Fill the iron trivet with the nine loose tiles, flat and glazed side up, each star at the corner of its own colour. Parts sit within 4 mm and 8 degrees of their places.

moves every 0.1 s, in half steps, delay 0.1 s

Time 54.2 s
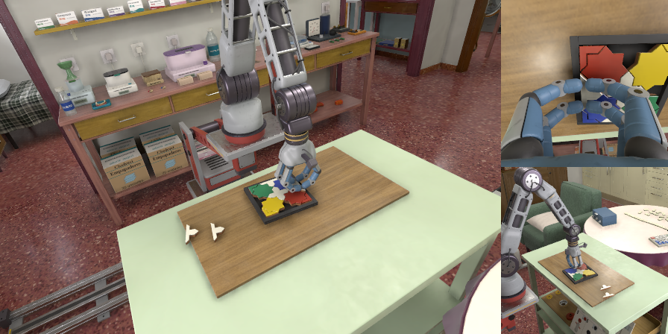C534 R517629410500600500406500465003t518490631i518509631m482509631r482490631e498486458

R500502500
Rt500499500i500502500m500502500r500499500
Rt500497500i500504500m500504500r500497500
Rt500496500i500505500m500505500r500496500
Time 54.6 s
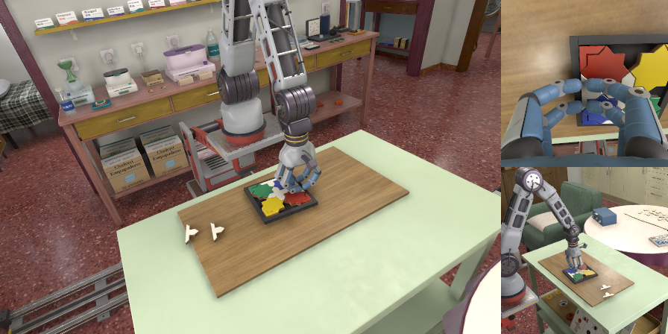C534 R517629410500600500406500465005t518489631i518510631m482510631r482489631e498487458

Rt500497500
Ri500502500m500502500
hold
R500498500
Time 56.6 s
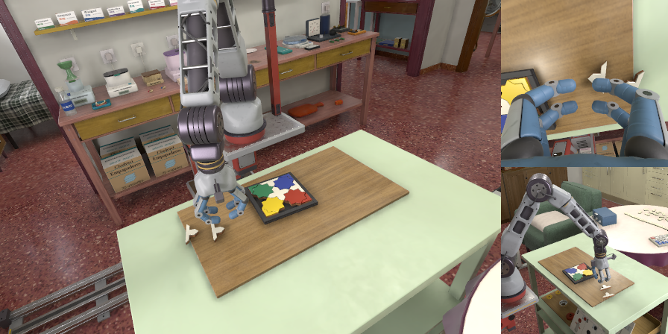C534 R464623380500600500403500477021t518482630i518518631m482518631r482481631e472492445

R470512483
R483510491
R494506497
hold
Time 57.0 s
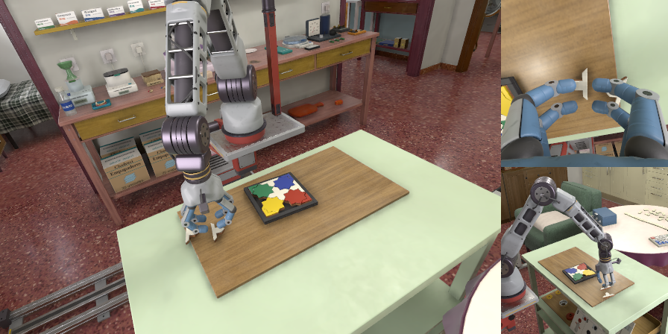C534 R459625378501600500403501477021t518482630i518518631m482518631r482481631e470494443

R502502499
hold
hold
hold
R500514500t500504500i500496500m500496500r500504499
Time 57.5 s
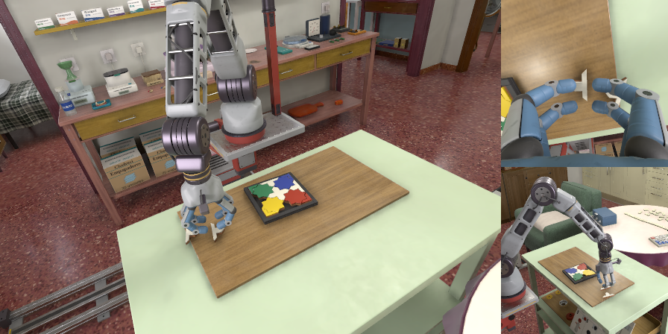C534 R460625377500600500403500477021t518482630i518518631m482518631r482481631e470494442

R499528498t500503500i500497499m500497499
R499528498t500505498i500494497m500494497r500507497
R500520500t500501500i500498500m500498500r500502500
R500514500t500501499i500497499m500497499r500503499
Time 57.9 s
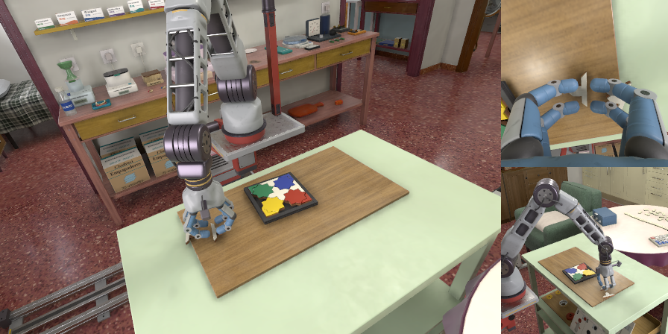C534 R459630377500600500403500477012t518486630i518514629m482514629r482486629e469497439

R500510500t500499501i500501501m500501501r500500501
R500506500t500502501i500497501m500497501r500503501
Rt500504501i500496501m500496501r500504501
hold
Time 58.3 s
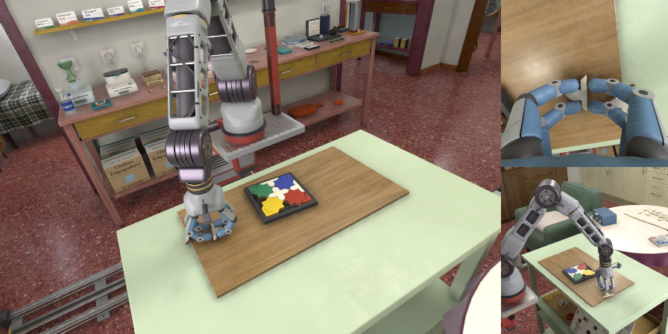C534 R459632377500600500403501477010t518486631i518513630m482513630r482488630e469497438

Rt500505500i500495500m500495500r500505500
Rt500504500i500495500m500499500r500501500
R500502500t500500499i500499499m500499499r500502499
Rt500502498i500495497m500495497r500505497
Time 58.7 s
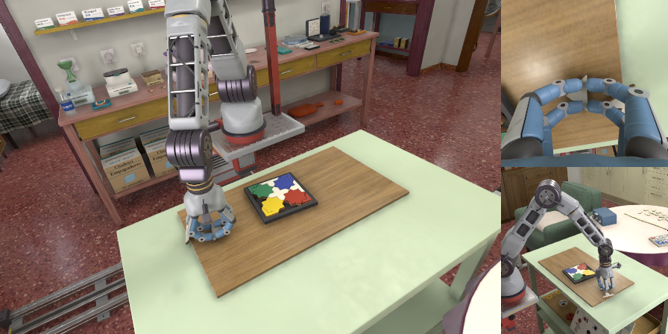C534 R459632377500600500403500477003t518490631i518509631m482510631r482490631e469497438

Rt500502497i500495496m500494496r500506496
R500500500m500494497
R500492500
R502482499i500494497
R504466502t500503498i500494496m500494496r500507496
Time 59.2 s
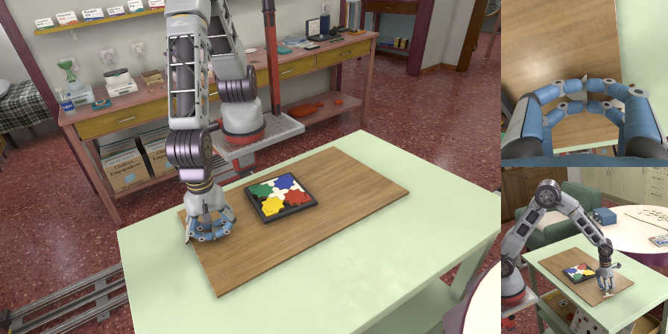C534 R459631377500600500403500477003t518490630i518509630m482510630r482490631e469496439

R512456509501498502500t500504498i500493496m500493496r500508496
R534458527501496502500i500492496m500492496r500509495
R556466542500492500500t500505497i500491495m500491495r500510494
R572478553500490500500i500490494m500490495r500511494
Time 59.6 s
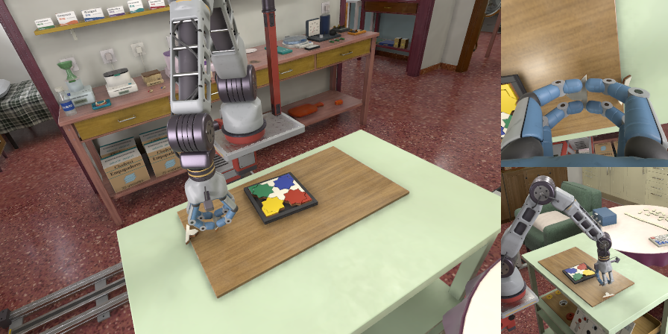C534 R465622381500600500403500475003t518490630i518509630m482510630r482490631e474490448

R578492559500490500500m500490494
R577504558500490500500r500511493
R569510553501492497500
R556516542502494499500
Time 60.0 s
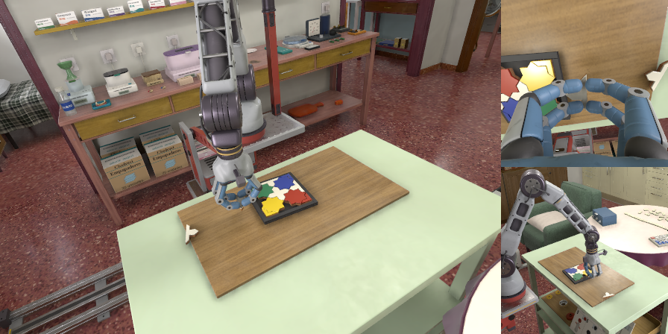C534 R481621394499600500405499468003t518490630i518509630m482509631r482490631e481486456

R541518532500496500500
R525518520
R512512509501498497500
R504508502
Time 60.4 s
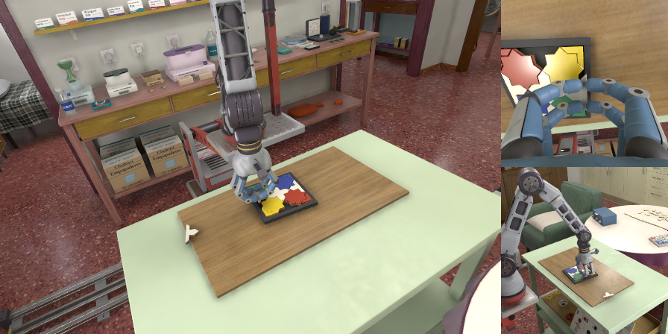C534 R488625400499600500406499466003t518490630i518509630m482509631r482490631e484486456

hold
R500500500
hold
hold
R500506500
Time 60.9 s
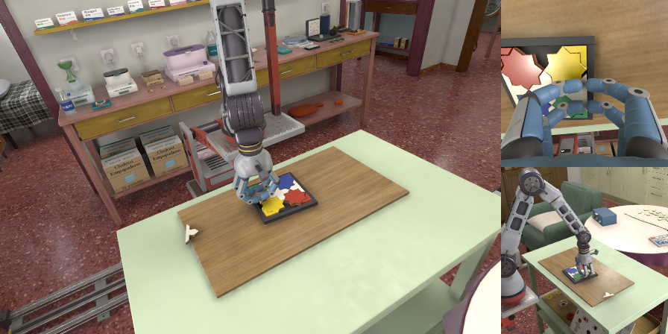C534 R489625400500600500406500465003t518490630i518509630m482509631r482490631e484486455

R500512500
R500512500
R500508500
R500508500
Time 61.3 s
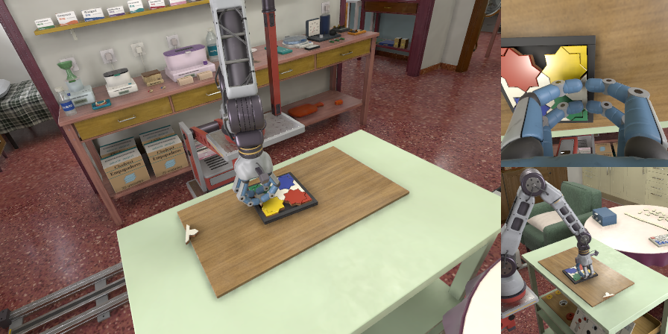C534 R489627400500600500406500465003t518490630i518509630m482509631r482490631e484487454

R500508500t500504498i500492495m500492496r500509495
R500508500t500501500i500497499m500497499r500503499
Rt500499500i500501500m500501500r500499500
R500502500
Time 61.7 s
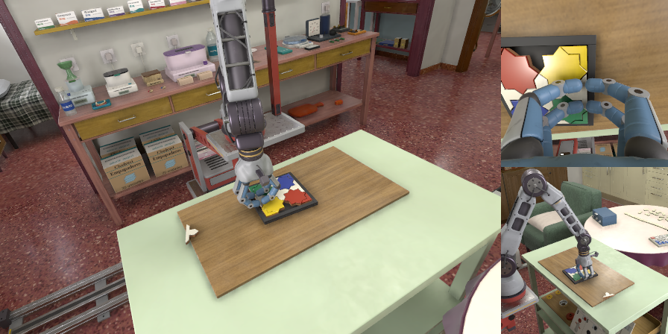C534 R489629400500600500406500465003t518490630i518509631m482509631r482490631e484488452

Rt500498500i500502500m500502500
Rt500497500i500503500m500503500r500497500
Rt500497500i500504500m500504500r500495500
hold
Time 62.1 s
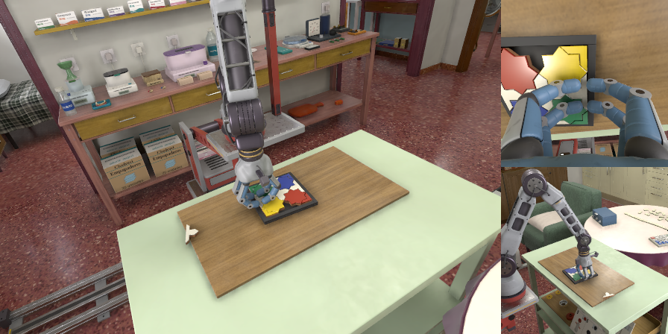C534 R489629400500600500406500465009t518487630i518512630m482512631r482488631e484488452

hold
R500490500r500499500
R496480498t500499500i500501500m500501500r500499500
R482474492501504502500t500496500i500505500m500504500r500496500
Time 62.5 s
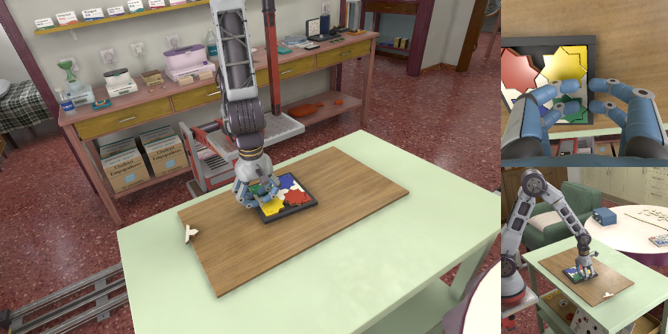C534 R488627400500600500406500465012t518486630i518514631m482514631r482485631e484487454

R466476485501506502500t500496500
R447476475500508500500r500497500
R428480467500510500500m500502500
R416488462500514500500
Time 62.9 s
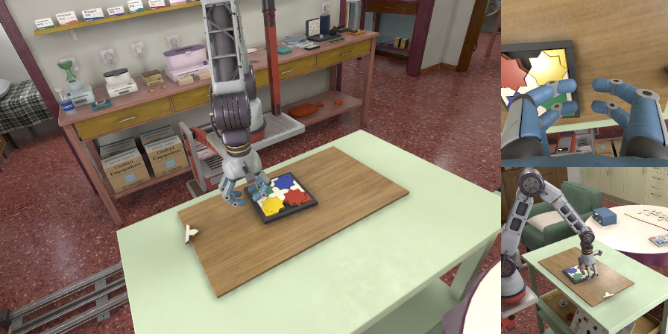C534 R477622395500600500404500471020t518482630i518518631m482518631r482481631e479486455

R410492459498514501500
R407496458498514501500
R409502457501514502500
R417506460501512502500
